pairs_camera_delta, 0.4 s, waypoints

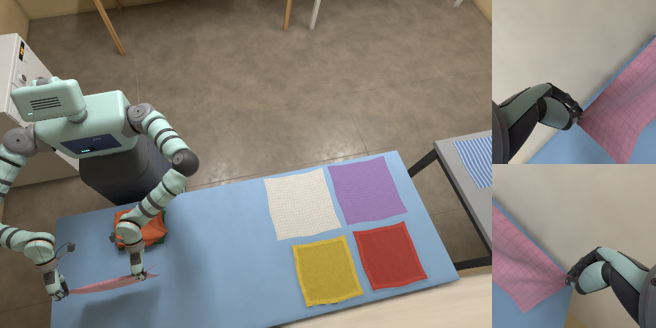R -639 452 1049, 5 64 77, 21 74 -63, 0, tips 13 38 102, 16 48 104, 4 45 103. L -378 398 1075, 5 64 77, -21 -75 63, 0, tips 13 -38 102, 18 -46 104, 3 -42 103. Base. Camera 2147, 0 -43 -90

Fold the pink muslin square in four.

R: position x=+0 y=+0 z=+0 rotation rx=-0.1 ry=+0.0 rz=+0.0 thumb thumb_x=+4 thumb_y=+24 thumb_z=-14 index index_x=+1 index_y=-18 index_z=-8 middle middle_x=+0 middle_y=-6 middle_z=-3 | L: position x=+0 y=+0 z=+0 rotation rx=-0.1 ry=+0.0 rz=+0.0 thumb thumb_x=+4 thumb_y=-25 thumb_z=-15 index index_x=-2 index_y=+19 index_z=-10 middle middle_x=+1 middle_y=+5 middle_z=-3 | base forward=-5 left=+90 turn_left=+0.0
